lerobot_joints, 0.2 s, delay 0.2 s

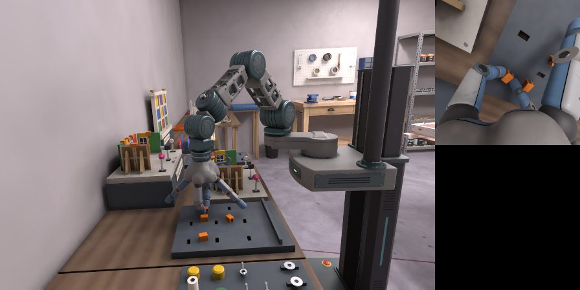R joints 12 -59 38 96 0 46 -32, 510 271 18, 0 0 -100, 19 98 0, 17, tips 0 -17 158, 124 0 138, 0 19 158, -124 0 138. Torso joints 576. Base. Camera 421 988 402, 5 -97 -24, -100 -4 -5
{"j1.pos": 12.0, "j2.pos": -58.7, "j3.pos": 37.7, "j4.pos": 96.4, "j5.pos": -0.1, "j6.pos": 45.8, "j7.pos": -32.0, "grip.pos": 11, "thumb_x.pos": 0.0, "thumb_y.pos": -17.4, "thumb_z.pos": 157.6, "index_x.pos": 124.0, "index_y.pos": 0.0, "index_z.pos": 138.2, "middle_x.pos": 0.0, "middle_y.pos": 18.6, "middle_z.pos": 157.7, "ring_x.pos": -123.8, "ring_y.pos": 0.0, "ring_z.pos": 138.4, "t1.pos": 576.3, "forward.pos": 0.0, "left.pos": 0.0, "turn_left.pos": 0.0}

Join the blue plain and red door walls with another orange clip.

{"j1.pos": 11.9, "j2.pos": -58.7, "j3.pos": 37.3, "j4.pos": 96.4, "j5.pos": -0.1, "j6.pos": 46.2, "j7.pos": -32.0, "grip.pos": 0, "thumb_x.pos": 0.0, "thumb_y.pos": -5.4, "thumb_z.pos": 151.6, "index_x.pos": 122.4, "index_y.pos": 0.0, "index_z.pos": 139.8, "middle_x.pos": 0.0, "middle_y.pos": 1.1, "middle_z.pos": 148.8, "ring_x.pos": -122.3, "ring_y.pos": 0.0, "ring_z.pos": 139.2, "t1.pos": 576.3, "forward.pos": 0.0, "left.pos": 0.0, "turn_left.pos": 0.0}
